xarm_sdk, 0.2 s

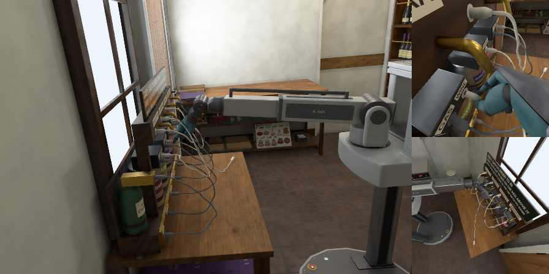R 862 -189 301, 61 31 -73, 8 -94 -33, 0, tips 11 40 123, 16 63 122, 6 36 81, -9 30 71, -18 31 64. Base. Camera 686 1162 798, 2 -94 -34, -100 1 -8
arm.set_servo_cartesian([862.3, -189.3, 300.6, -155.3, -36.9, -10.7])
arm.set_gripper_position(0)
arm.move_thumb(10.9, 40.2, 122.8)
arm.move_index(15.6, 62.8, 122.3)
arm.move_middle(5.7, 36.0, 80.7)
arm.move_ring(-8.6, 29.7, 71.4)
arm.move_little(-17.8, 31.0, 63.6)
base.move(0.0, 0.0, 0.0)

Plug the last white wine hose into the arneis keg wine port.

arm.set_servo_cartesian([868.3, -187.9, 298.9, -155.2, -37.3, -10.5])
arm.move_thumb(16.0, 52.3, 118.8)
arm.move_index(17.7, 53.6, 120.3)
arm.move_middle(6.1, 34.5, 79.5)
arm.move_ring(-8.6, 30.6, 71.4)
arm.move_little(-16.8, 31.0, 65.6)
base.move(0.2, 0.0, 0.0)
